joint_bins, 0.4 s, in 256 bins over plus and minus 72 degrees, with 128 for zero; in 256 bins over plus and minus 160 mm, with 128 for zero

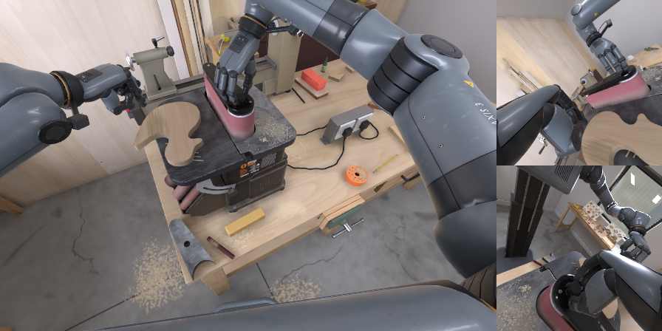R joints 84 33 -60 57 121 -97 -86, 612 -43 1212, 0 2 -100, -65 76 1, 28, tips 17 24 123, 26 70 124, 6 69 124, -14 67 121. L joints 18 75 -19 127 63 -37 18, 585 199 1231, 34 -24 -91, -74 53 -42, 0, tips 23 -44 81, 24 -48 124, 6 -44 75, -13 -40 67. Torso joints 834. Base. Head -7 54. Camera 123 -8 1579, 58 -7 -81, -12 -99 0

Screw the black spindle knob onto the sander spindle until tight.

132 119 129 114 124 115 110 51 128 132 128 128 124 128 128 123 128 129 121 128 128 128 128 128 128 128 128 0 128 128 128 128 128 128 128 128 128 128 128 128 128 128 128 128 128 128
